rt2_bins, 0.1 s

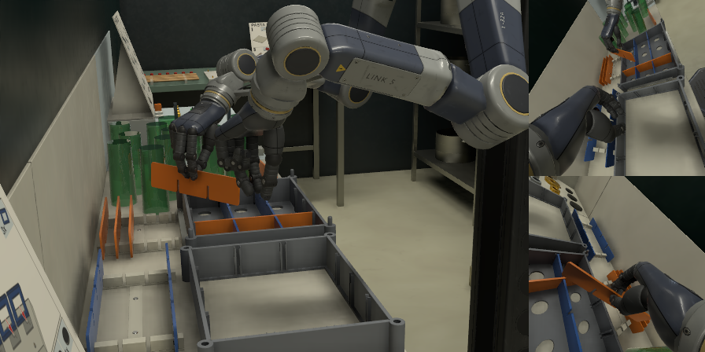R 536 -16 124, 18 14 -97, 70 68 23, 0, tips 15 40 123, 23 54 125, 6 54 124, -10 43 56, -22 42 51. L 466 335 192, 0 0 -100, -42 91 0, 15, tips 15 -32 124, 24 -62 125, 6 -61 125, -10 -40 66, -22 -39 60. Base. Camera 609 1262 475, -15 -95 -27, -99 17 -3

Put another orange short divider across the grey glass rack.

0 122 129 129 128 127 142 255 128 128 128 128 128 128 128 128 128 128 128 128 128 128 128 128 128 128 128 128 128 216 128 128 128 128 128 128 128 128 128 128 128 128 128 128 128 128 128 128
